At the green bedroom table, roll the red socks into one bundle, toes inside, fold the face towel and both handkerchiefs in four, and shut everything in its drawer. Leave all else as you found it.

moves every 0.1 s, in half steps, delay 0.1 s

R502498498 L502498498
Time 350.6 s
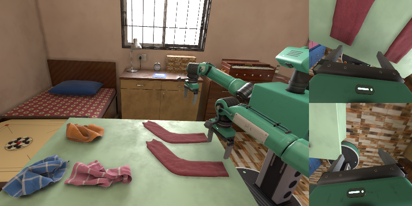C524 R565609518501600500469500595110e610570596 L577622407501600500469501595110e619578325

E490498
E466494
E432487
E400481
E380477
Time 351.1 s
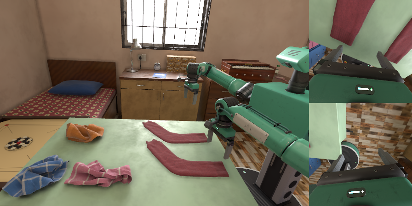C524 R564609518501600500469500595110e610570596 L577622407501600500469501595110e619578325

E378477
E394480
E426486
hold
hold
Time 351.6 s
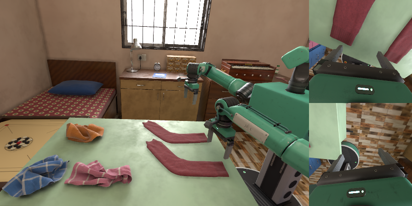C524 R564609518501600500469500595110e610570596 L577622407501600500469501595110e619578325

R503498500
hold
hold
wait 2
R501494499 L503496500
R501486499e499486499 L503488500e499490501
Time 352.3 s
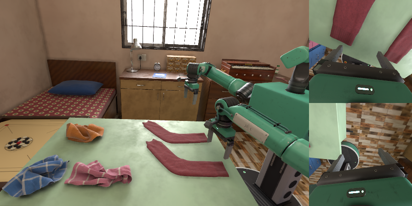C524 R564609518501600500469500595110e610570596 L577622407501600500469501595110e619578325

R501474499e499474499 L503476500e499478501
R504464499e499464499 L501464499e500468500
R504456499e497460497 L501456499e499462501
R503452500e496458499 L501452499e499460501
R501450499e496454499 L503450500e499456501
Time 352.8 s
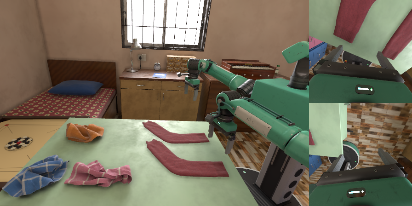C524 R564600518501600500469500595110e610561596 L576613407501600499469501595110e619569326

R501450499e497452497 L503450500e500454500
R503456497e497456497 L503456500e500460500
R504460499e499462499 L501462499e500466500
R503466500e497464500 L501466499e500468500
R503462500e497460500 L501462499e500462500
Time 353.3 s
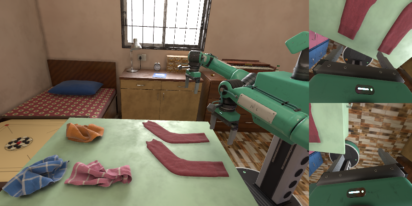C524 R564589518501600500469500595110e610551596 L576602407501600500469501595110e619559326

R503452497e497452497 L504454499e500456500
R503456497e497456497 L504458499e500462500
R503460500e499460499 L503460497e499466501
R503460500e499460499 L501460499e499464501
R501462499e499460499 L501462499e499464501
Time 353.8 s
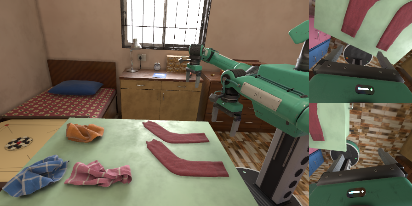C524 R564578518501600500469500595110e610540596 L576591407501600500469501595110e619548325

R503464497e496462499 L503464500e499466501
R504458499e496460499 L503460500e499462501
R503454500e499454499 L503454500e499456501
R503454500e499454499 L503456497e500458500
R501454499e497456497 L503456497e500460500
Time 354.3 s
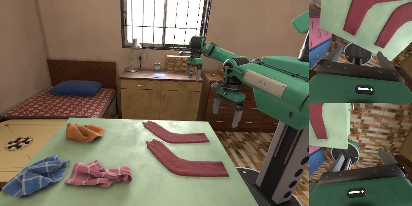C524 R565568518501600500469500595110e610530596 L577581407501600499469501595110e619537325

R503460497e497460497 L501460499e499464501
R503464497e499462499 L503464500e499466501
R503470500e497466500 L503470500e499470501
R503476500e497468500 L503478500e499474499
L501488499
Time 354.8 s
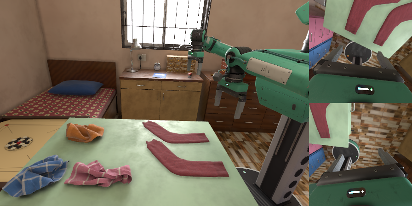C524 R564559518501600500469500595110e610520596 L576573407501600500469501595110e619528325

hold
hold
hold
hold
L504498499
B499496503
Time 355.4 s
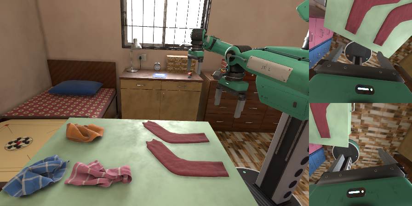C524 R564559518501600500469500595110e610520596 L576572407501600500469501595110e619528325

B496490508
B493481515
B491473521
B488465527
B486458532
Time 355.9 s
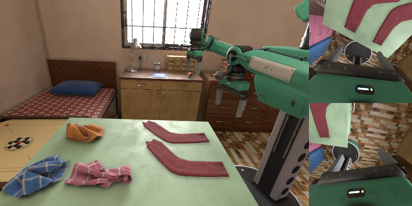C524 R561559521501600500463500593110e602520603 L580573411501600500463501593110e627528333

B484451538
B483445542
B481440546
B480436549
B479433552
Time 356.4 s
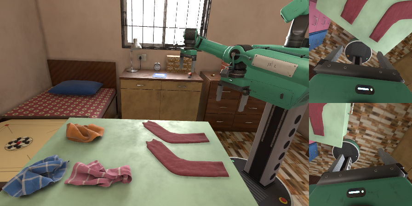C524 R552559530501600500451500587110e578520617 L586573423501600500451501587110e645528355

B479431553
B478430555
B479430554
B479431554
B479433552
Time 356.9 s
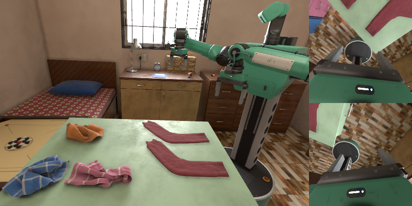C524 R537559540501600500434500575110e546520630 L592572443501600500433501574110e663528385

B480436549
B481440546
B483446542
B484452538
B486458533
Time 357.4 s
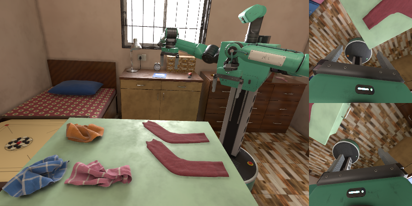C524 R523559545501600500422500563110e519520636 L594572459501600500422501563110e674528413

B488465527
B491473521
B494481515
B496489508
B499495503
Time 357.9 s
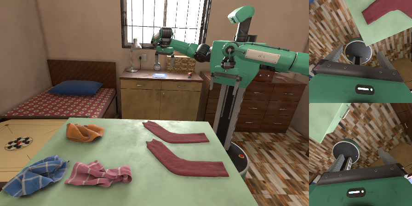C524 R517559547501600501418500557110e506520637 L594572466501600500418501557110e677528426

B502494504
B504488508
B506480512
B508473516
B510466520
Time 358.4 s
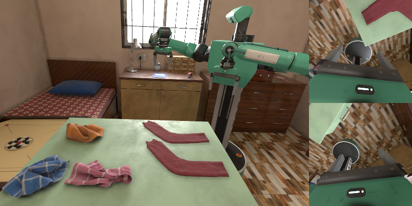C524 R511559545500600501416500555110e497520634 L590572466501600500416501554110e674528429

B512460524
B514454528
B516448531
B517443534
B519439537
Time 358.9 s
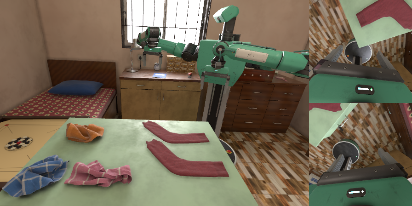C524 R493559538500600501412500547110e466520625 L579572467501600500411501546110e664528439

B520436539
B521433540
B522431542
B523430543
B523428543
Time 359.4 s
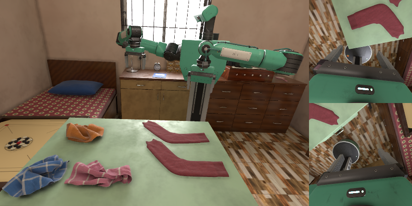C524 R464559525500600501406500533110e425520606 L560572467501600500406501533110e648528452

B523428543
B523429543
B522431542
B521434540
B520436539
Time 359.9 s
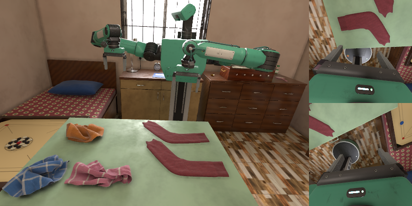C524 R434559503500600501401500517110e386520580 L538573462501600501401501517110e630528462

B519439537
B517444534
B516449531
B514455527
B512460524
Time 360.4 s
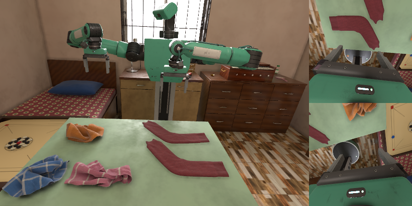C524 R417559487500600501400500506110e359520556 L525572458501600501400501506110e615528468

B510466520
B508473516
B506481512
B503488508
hold
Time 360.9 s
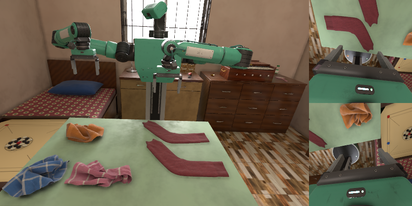C524 R408559477500600501400500500110e347520543 L518572454501600501400501499110e609528470

hold
hold
hold
hold
hold
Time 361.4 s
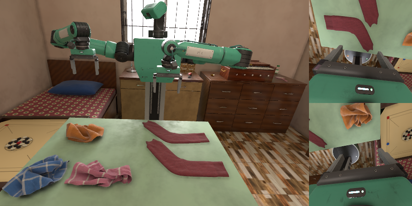C524 R408559477500600501400500499110e347520544 L518572454501600501400501499110e608528470

hold
hold
E502501
E516504
E543509
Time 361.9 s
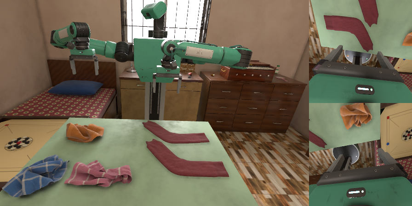C524 R408559477500600501400500499110e347520544 L518572454501600501400501499110e608528470

E578516
E610523
E634528
E646531
E644530
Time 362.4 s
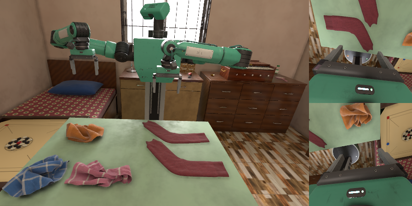C524 R408559477500600501400500499110e347520544 L518572454501600501400501499110e608528470

E628527
E601521
E564513
hold
hold
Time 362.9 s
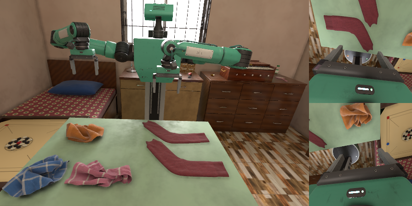C524 R408559477500600501400500499110e347520544 L518572454501600501400501499110e608528470

hold
hold
hold
hold
R530516488500508500494 L518512482500500500494
R558534474500516500489 L534526462500500500489
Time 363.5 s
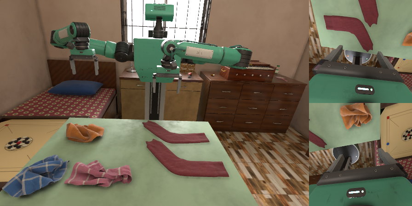C524 R412562475500600501400500503099e348519542 L519574452501600501400501499099e609529470

R576544466500520500500 L546536452
R576542466500520500494e530466426 L546534452498500500494
R572542468500520500500e532476422 L542534454
R570544468498520500494e540472420 L540532454498500500494
R572544466498522500500 L542532454
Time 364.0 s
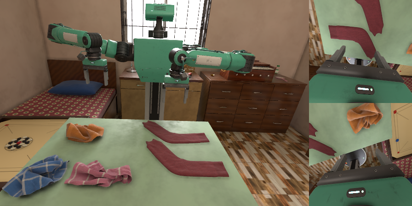C524 R428572466500600501402499520087e356509523 L529583440501600501400501499087e616534473

R574542468498522498495 L544532454500500500495
R574542468500520498500 L544532454
R572542468500520500494 L542532454498500500494
R572542468498520500500e562488422 L542534454
R572542468498520498494e564492426 L542532454498500500494
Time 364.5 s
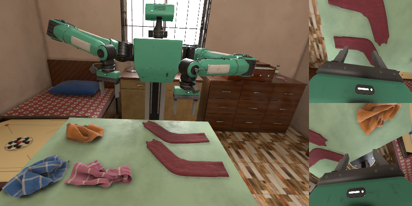C524 R447584457499600501407499538076e370505502 L540592428501600501400501499076e620539475

R570542468498520498500e568498428 L542532454
R570542468498520500494 L542532454500500500494
R570542468500520500500 L542534454
R572542468500520498495 L542532454498500500495
R570544468498520498500 L540532454e498510500
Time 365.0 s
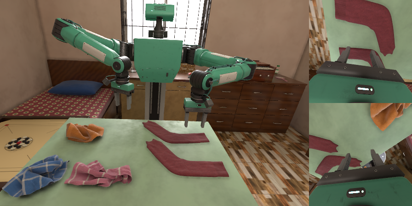C524 R467597447500600501417499556059e388506485 L552602414500600500400500499059e621543476

R570544468498520500494 L540532454498500500494
R570542468500520500500 L540530454
R572542468500520500494e576524452 L540534454500500500494
R570542468498520498500e580526456 L540532454
R568542468498520498495 L540532454498500500495
